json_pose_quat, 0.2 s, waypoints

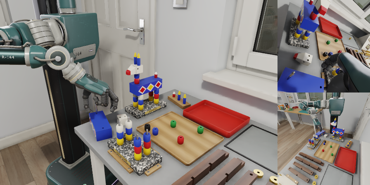R 386 -179 102, 1 1 -100, 74 68 2, 68, tips 15 5 124, 24 88 126, 7 88 125, -10 40 66, -21 39 60. Camera 876 -627 457, -53 74 -41, 82 58 -1
{"arm": {"position": [0.386, -0.179, 0.102], "rotation": [0.004, 0.402, 0.915, 0.008], "gripper": 0.068, "thumb": [0.015, 0.005, 0.124], "index": [0.024, 0.088, 0.126], "middle": [0.007, 0.088, 0.125], "ring": [-0.010, 0.040, 0.066], "little": [-0.021, 0.039, 0.060]}}

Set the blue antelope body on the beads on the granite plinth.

{"arm": {"position": [0.367, -0.172, 0.080], "rotation": [0.002, 0.325, 0.946, 0.002], "index": [0.024, 0.089, 0.125], "middle": [0.006, 0.089, 0.125], "ring": [-0.010, 0.040, 0.065]}}
